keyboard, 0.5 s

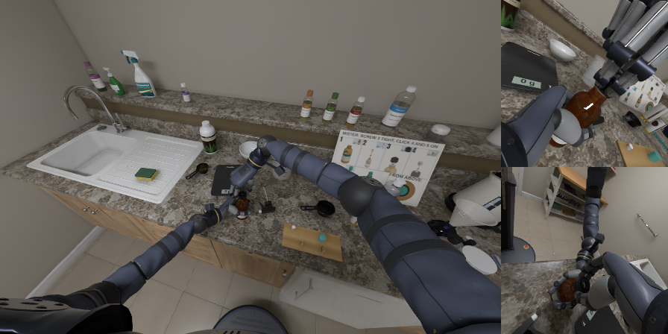R -32 542 389, -4 100 -2, -85 -5 -52, 26, tips 15 24 124, 23 65 125, 6 66 125, -10 43 55, -22 41 50. L -5 639 393, 95 31 -3, -3 -1 -100, 17, tips 15 -22 123, 22 -57 124, 5 -53 125, -12 -63 121, -27 -75 108. Base. Head 8 45. Camera 1616, 0 71 71, 100 0 0

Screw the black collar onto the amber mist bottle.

R> f6 x15 L> x15
